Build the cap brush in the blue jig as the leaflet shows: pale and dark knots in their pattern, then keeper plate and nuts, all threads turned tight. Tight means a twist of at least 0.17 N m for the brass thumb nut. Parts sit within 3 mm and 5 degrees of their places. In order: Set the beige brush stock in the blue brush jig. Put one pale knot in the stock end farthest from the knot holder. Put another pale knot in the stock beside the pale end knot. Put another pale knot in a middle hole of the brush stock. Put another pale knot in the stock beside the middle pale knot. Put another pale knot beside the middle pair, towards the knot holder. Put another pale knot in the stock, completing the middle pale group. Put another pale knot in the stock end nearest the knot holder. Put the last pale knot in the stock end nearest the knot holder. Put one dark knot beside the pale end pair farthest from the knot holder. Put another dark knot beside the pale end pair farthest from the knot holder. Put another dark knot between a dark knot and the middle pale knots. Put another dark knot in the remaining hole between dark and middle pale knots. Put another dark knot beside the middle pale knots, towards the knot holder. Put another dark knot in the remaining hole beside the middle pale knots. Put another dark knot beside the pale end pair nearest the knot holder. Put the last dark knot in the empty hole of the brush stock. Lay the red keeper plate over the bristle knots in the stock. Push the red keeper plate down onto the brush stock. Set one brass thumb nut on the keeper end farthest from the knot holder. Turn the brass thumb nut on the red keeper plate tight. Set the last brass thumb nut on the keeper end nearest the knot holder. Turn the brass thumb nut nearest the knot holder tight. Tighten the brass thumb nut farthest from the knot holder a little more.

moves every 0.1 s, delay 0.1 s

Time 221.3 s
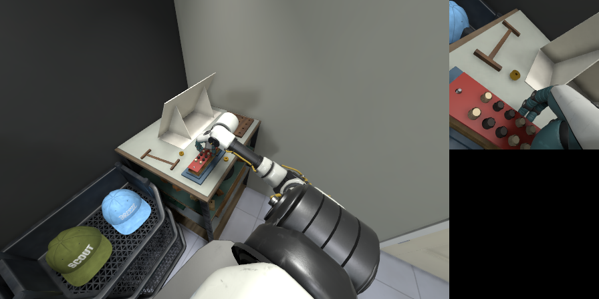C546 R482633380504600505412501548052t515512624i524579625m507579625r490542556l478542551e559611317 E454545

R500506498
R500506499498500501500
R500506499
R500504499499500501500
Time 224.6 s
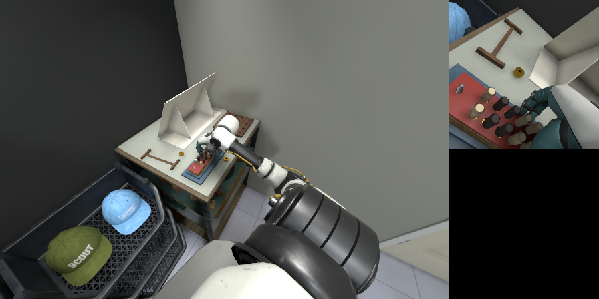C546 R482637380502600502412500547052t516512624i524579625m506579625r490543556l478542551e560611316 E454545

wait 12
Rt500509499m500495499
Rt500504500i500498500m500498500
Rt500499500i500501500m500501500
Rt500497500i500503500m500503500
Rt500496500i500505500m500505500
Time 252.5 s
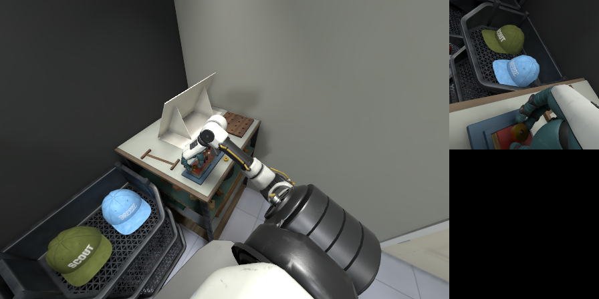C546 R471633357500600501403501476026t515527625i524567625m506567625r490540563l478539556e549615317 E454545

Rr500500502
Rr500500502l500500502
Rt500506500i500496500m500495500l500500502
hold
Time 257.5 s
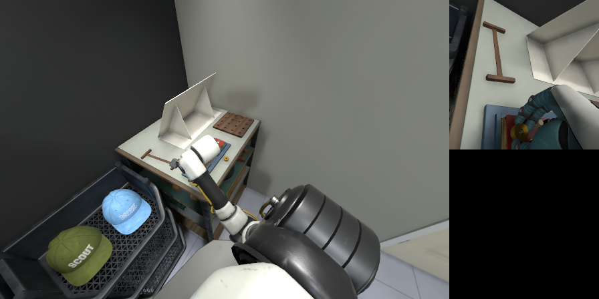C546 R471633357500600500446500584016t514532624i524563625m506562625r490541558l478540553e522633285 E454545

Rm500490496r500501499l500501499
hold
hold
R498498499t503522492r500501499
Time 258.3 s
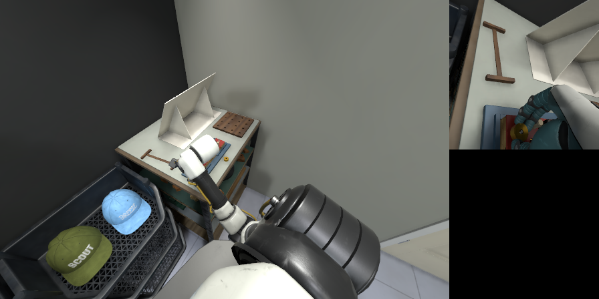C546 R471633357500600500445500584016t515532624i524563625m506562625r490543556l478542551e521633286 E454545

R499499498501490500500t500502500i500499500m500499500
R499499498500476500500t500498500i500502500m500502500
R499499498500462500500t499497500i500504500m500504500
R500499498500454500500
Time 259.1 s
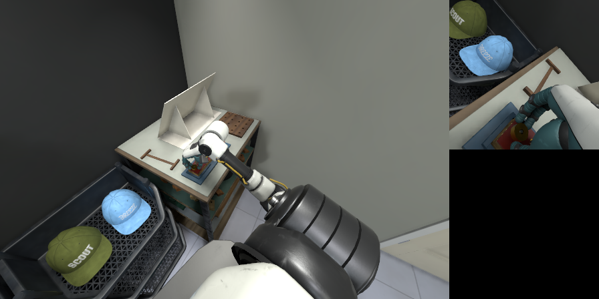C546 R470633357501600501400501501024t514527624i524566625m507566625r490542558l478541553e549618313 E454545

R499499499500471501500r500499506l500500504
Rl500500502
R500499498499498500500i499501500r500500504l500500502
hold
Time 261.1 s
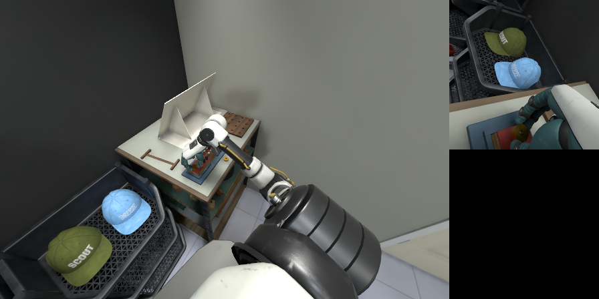C546 R470633357500600501402500478020t515530625i524564626m507566625r490540566l479539559e549616316 E454545

R500500497500552500500t502519494i499492497m499489497
R499500497501553501500t501516495m500491497l501500497
R498499498501551500500t501517494i498491497m500490496r500500497
R499499498501549500500t502519493i498490497m500490496l501500498
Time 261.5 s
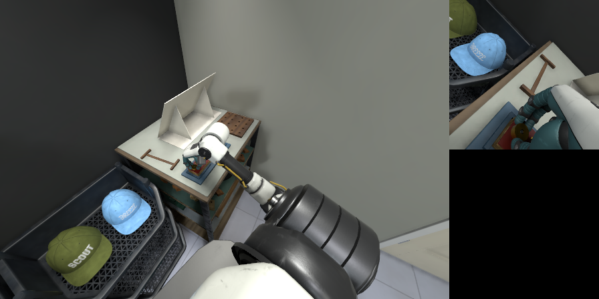C546 R470633357500600500410499544016t515532624i524563625m506563625r490540563l479540557e541628299 E454545

R499499498500547500500t502520493i498489497m500489496r500500497l500500498
R499500498500532499500r500500497l500500498
Rl500500498
Rr500501497l500500498
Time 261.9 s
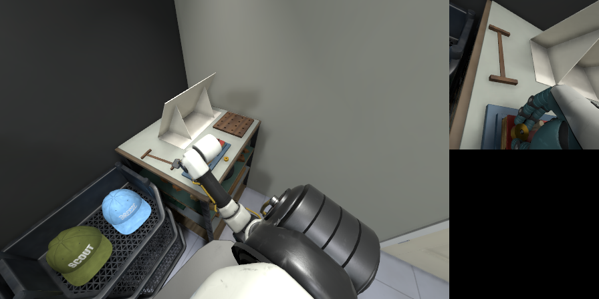C546 R471633357500600500445500584016t515532624i524563625m506563625r491540560l479540554e522633286 E454545

hold
hold
R499499498501496500500t501512496i498494498m500494498
R499499498501490500500t500501500i500499500m500499500r500499501
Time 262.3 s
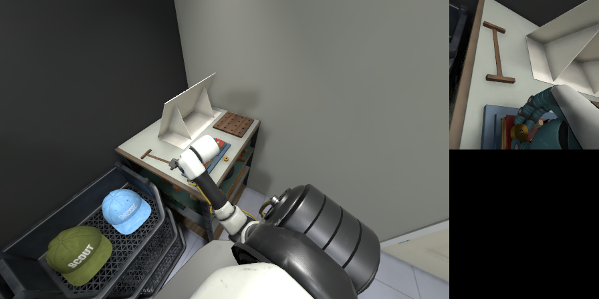C546 R471633357500600500445500584016t515532624i525563625m507562625r491541558l479540552e522633286 E454545

R499500499500476500500t500498500i500502500m500502500l500500501
R499500499500462500500t500496500i500504500m500504500
R500500498500453500500i500504500
R500499498500450500500
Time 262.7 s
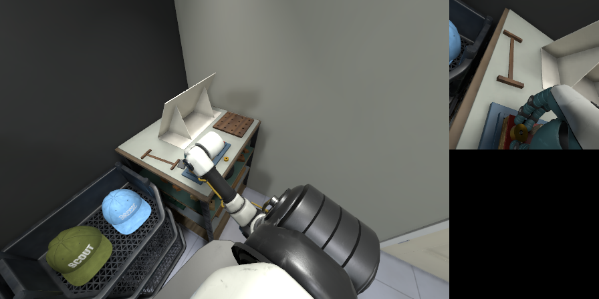C546 R471633358500600501419500558022t516528624i524565625m507565626r491540559l479540553e540628300 E454545

R499500498499449499500
R498499498499447500500m500501500r500500502l500500502
R498499498499452501500i499500500r500499503l500500503
R499498498499471501500t499499500r499501504l500500503
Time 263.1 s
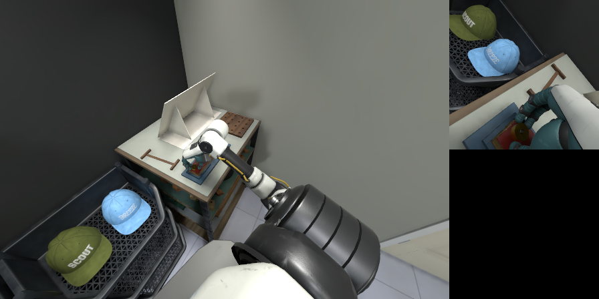C546 R470633357501600501400501493025t516527624i525567625m507567626r491540560l479540554e549617315 E454545

R499499498500488501500r499501504l500500503
Rr500501503
R500500498500500500500r500500502l500500502
Rr500500502
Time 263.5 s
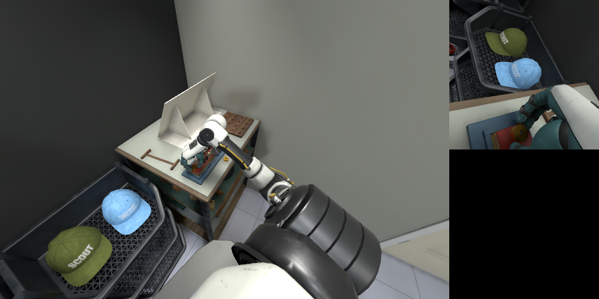C546 R470633357500600501403500475026t515527624i524567625m507567626r490540564l478540558e548616317 E454545

Rt500503500i500497500m500495499l501500502
Rt500504500i500495500m500494499
R500500499500501500500t500504500i500495500m500494500
Rt500499500i500495500m499500500
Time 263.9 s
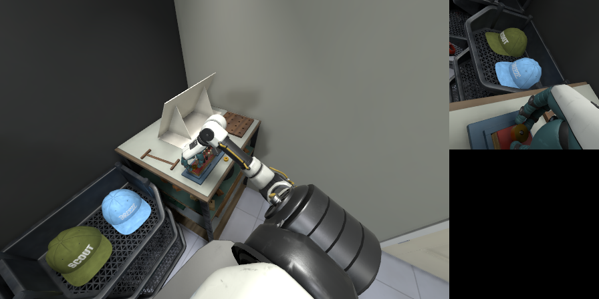C546 R470633357500600501403500476020t515529624i524563626m507563626r490540566l479539560e548616317 E454545

R500500498500502500500t500502500i500499500m500499500
R500500498500519500500t501511497i499495498m499494497r500500499l500500498
R500500498500541500500t502517495i499493497m500491496r500500497
R500500498501553500500l501500497
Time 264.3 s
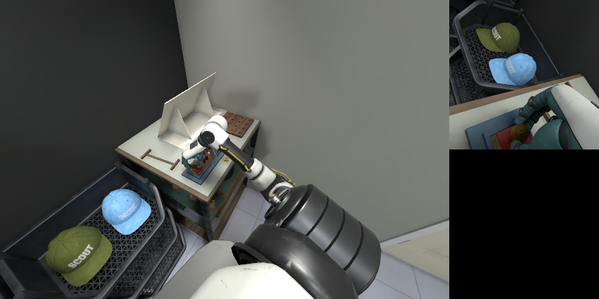C546 R471633357500600500400500501018t515531624i524563625m506563625r490540565l479540558e551618313 E454545

R499499497501553500500t501516495i498491497m500490496r500500497
R499499498501550500500t501517495i498490497m499489496r500500497l501500498
R499499498501549500500t502520494i498489497l500500498
R499499498501547500500t503521493m499488495r500500497l500500498
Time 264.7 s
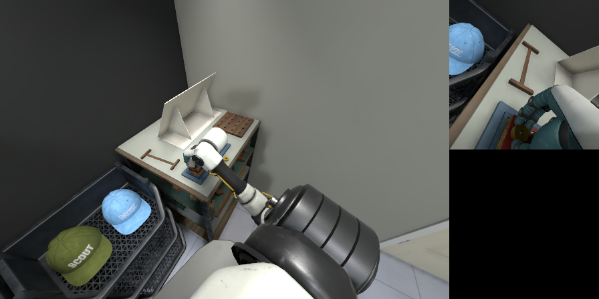C546 R471633357500600500425499566017t515530624i524561625m506562625r490540561l479540556e534631294 E454545

R499499498500531499500l500500498
R499499498500514499500r500501497l500501498
Rt502519494i498491497m500489496l500501498
Rt502514496i498493498m500492497r500501498l500501498
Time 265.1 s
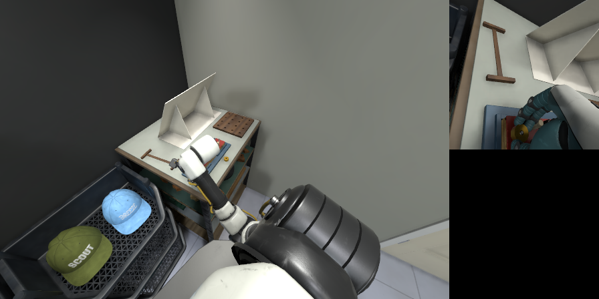C546 R471633357500600500446500584016t515531624i524562625m506562625r490541558l479540553e522633285 E454545

Rt502517495i498492497m500491496r500501498l500501498
R499499498501498500500t501510498i499495499m500495498r500500499l500500499
R499499498501494500500t500501500i500499500m500499500r500500501l500500501
R499499499500484500500t500498500i500502500m500502500
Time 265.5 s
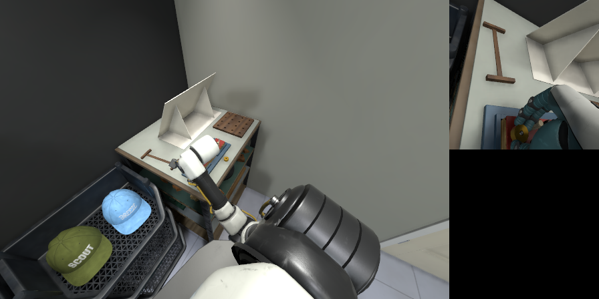C546 R471633357500600501444499583018t515530625i524562626m506563626r490541557l478541552e523633286 E454545

R499500499500470499500t500497500i500504500m500504500
R500500499500458499500t500498499
R500500498500452500500
R500500498499450500500i500502500r500500502l501499502
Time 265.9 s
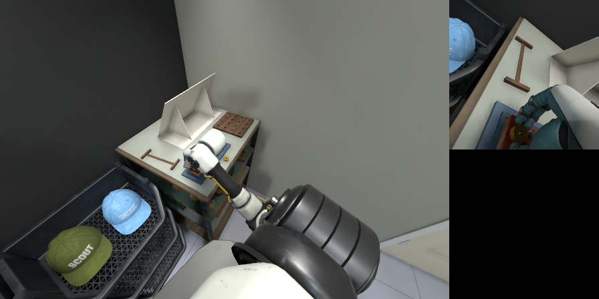C546 R471633358501600501411500545025t515527624i524566626m506566626r490541558l478541553e542627302 E454545

R499500498499448500500r500498503l501499504
R498499498499445500500r500498503
R498498498499459501500t500500501r500498503l500499504
R499498498500478502500r500500502
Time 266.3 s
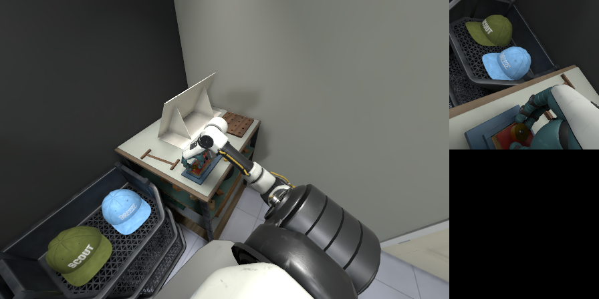C546 R470633357501600501402501480026t515526624i524567626m506567626r491539562l479540557e548616316 E454545

R500499498500494501500r500500502
Rr500500502l500500501
Rl500500501
Rt500506500i500494500m500494500r499501502
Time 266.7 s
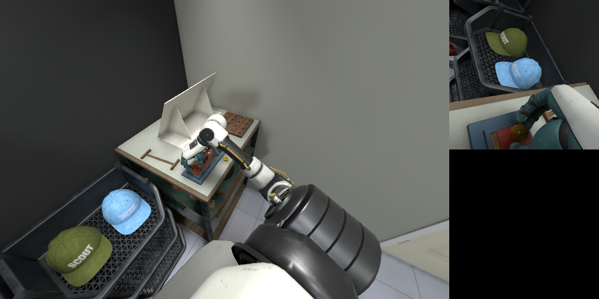C546 R470633357500600501403500475026t515527625i524567626m506567626r491539564l478539559e548616317 E454545

R500500498
Rt500506500i500494500m500494500
R501501498500501500500t500501499i500499499m500496499
R500501498500508500500t501509497i499494498m500496498
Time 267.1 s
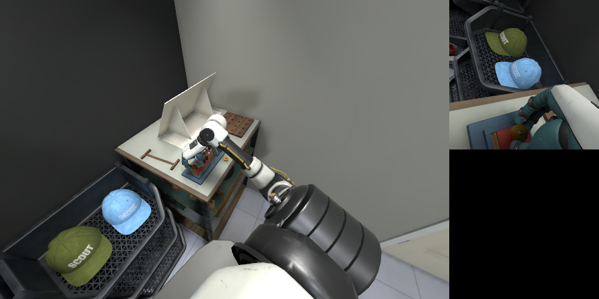C546 R470633357500600501403500476019t515529625i524564626m506562626r490540566l478539559e548615317 E454545

R501501498500528500500t502517494i498490497m499492496r500501498l501500498
R500500497500546500500t503525492i498486496m499488495r500500497
R500500497500553500500m499489495l501501497
R499500497501553500500t504522492r500500497
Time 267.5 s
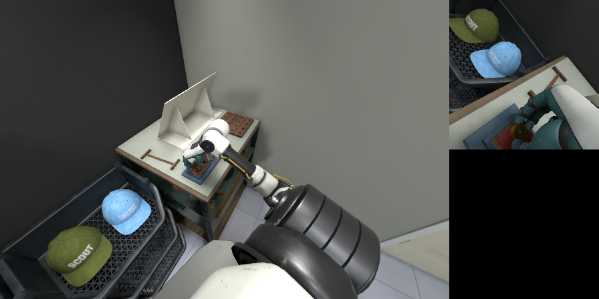C546 R471633357500600500403500526015t514532624i525563626m506561626r490540563l479539557e549622308 E454545

R499500498501551500500r500500497l501500498
R499500497501550500500i497486495m500489495l500500498
R499499497500542500500r500500497l500500498
R499499497500525499500
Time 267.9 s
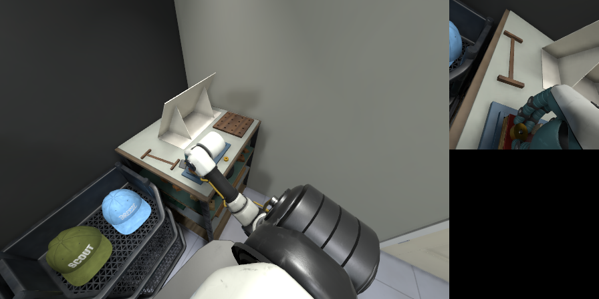C546 R471633357499600500439499579015t514532624i525563626m506561625r490540560l479540555e526633288 E454545

Rr500501497l500501498
R499499498501501499500t505521493i497487496m499490496l500501498
Rt504519494i497488496m499491496r500501498l500501498
Rl500501498
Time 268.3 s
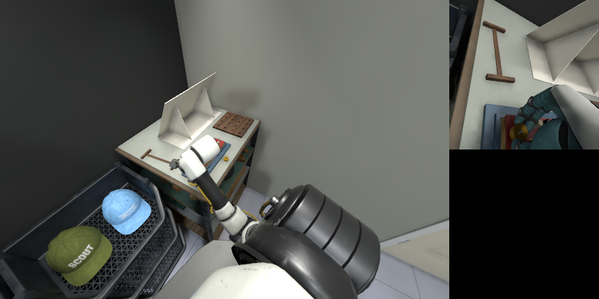C546 R471633357500600501446500584015t515532624i524563626m506560625r490541557l478541552e522633285 E454545

Rr500501499
hold
hold
R499499498r500502499
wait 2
R499499498500496500500t502512497i499492498m500495498
R499499498500490500500t500502500i500499500m500499500r500499500
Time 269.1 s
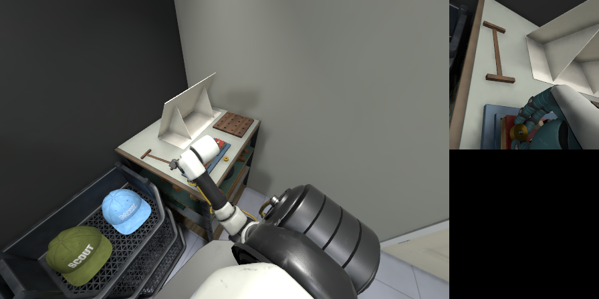C546 R471633357500600501444500583016t515531624i524563626m505560625r490543556l478542551e522633286 E454545

R499499499500476500500t500498500i500502500m500502500
R499499499500463500500t500497500i500504500m500504500
R500499499500454500500t500496500i500505500m500505500
R500500498500451500500m500504500
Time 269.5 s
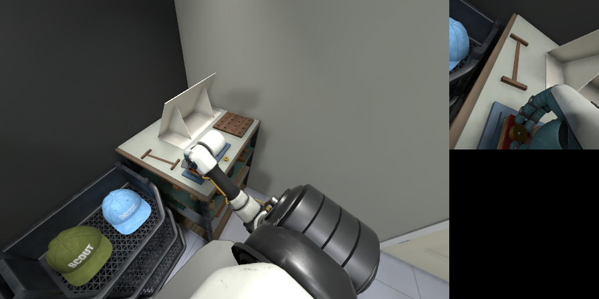C546 R471633358501600501414500552023t515527625i524567626m505564625r490542556l478542551e540628300 E454545

R499500498500449500500
R499500498499446500500i500499500m500502500r500499502l501498504
R498498498499452500500t500500499i500499499r500498506l500499503
R499498498499470501500i500498499m501501500r500499505l501498506
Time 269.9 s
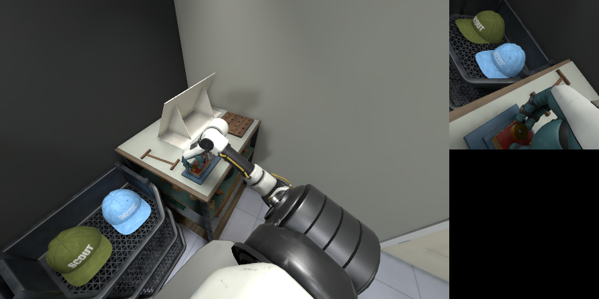C546 R471633357501600501401501486027t515526625i524568626m505567625r490541558l478540553e549616315 E454545

R499499498t500501500
Rr500500502l500500503
Rr500500502l500500502
Rl500500502
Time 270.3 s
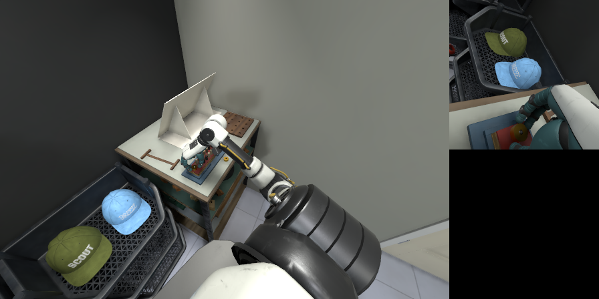C546 R470633357500600500403500476026t515527625i524567625m506567625r490541563l478540558e548615317 E454545

Rr500500502
Rr500500502
R500500499
Rr500500502
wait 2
R499501498t500506500i500495500m500495500
R499501497
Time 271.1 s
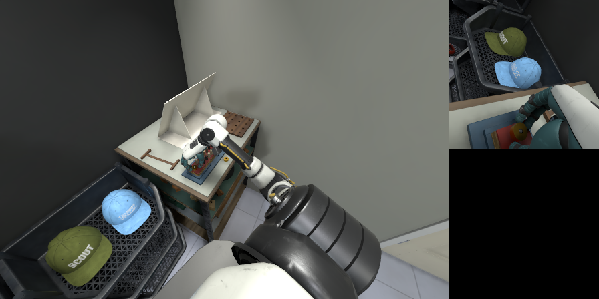C546 R471633358500600500403500476025t515527625i524567625m506567625r490541566l478539559e548615317 E454545

Rt500506500i500495500m500495500
R500500497501505500500t500503499i500499500m500499500
R500500498500524500500t501511497i499496499m500496498r500500499
R500500497500543500500t502520493i498492497m499492496r500500497l501500497
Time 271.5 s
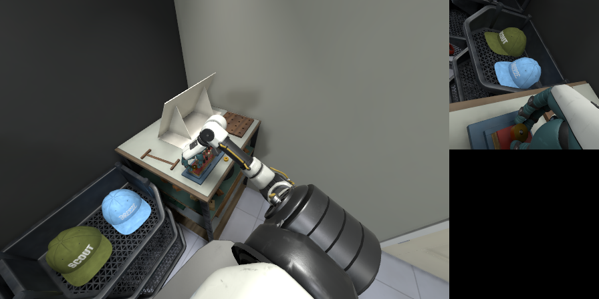C546 R471633357500600501402500481019t514530625i524564626m506564626r490541566l478539559e550616315 E454545

R500500497500552500500t503524491i498489496m499489495
R499499497501552500500t504522492i498488496r500500497
R498499498501550500500i498487496m500488495r500500497l500500498
R498499498501549500500l500500498
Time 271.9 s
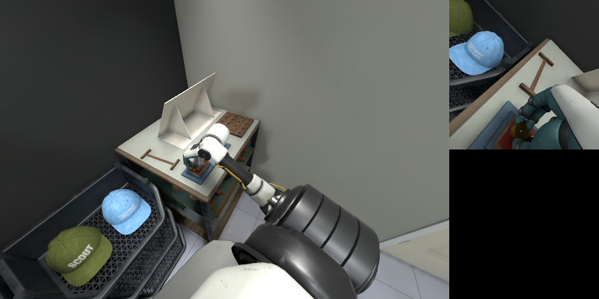C546 R471633357500600500412500547015t514533624i524564625m506563625r491541563l479539556e540628298 E454545

R498499498501544500500m500489496r499500497l500501498
R499499497501528499500
Rt504522492m500490496r500500497l500501498
hold
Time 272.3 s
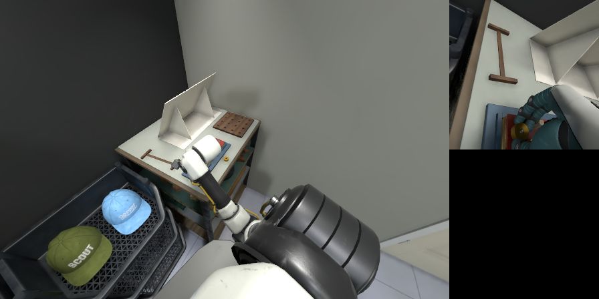C546 R471633357500600501445499584015t514533624i525563625m506562625r490540560l479540554e522633285 E454545

hold
R499499498500500500500r500501498l500501498
hold
R498499498500499500500t503516495i498491497m500493497r500501499l500500499
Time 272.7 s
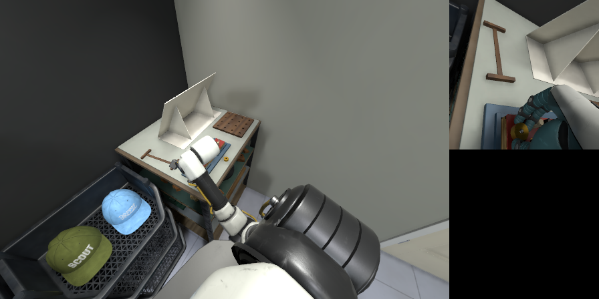C546 R471633357500600501446500584015t514533624i525563625m506562625r490541557l478541551e522633285 E454545

R498499498500495500500t501505499i499497499m500498499r500500501l500499501
R499499498500489500500t500499500i500501500m500501500r500499501
R500499498500475500500t500497500i500503500m500503500
R499500499500462500500t500496500i500504500m500504500
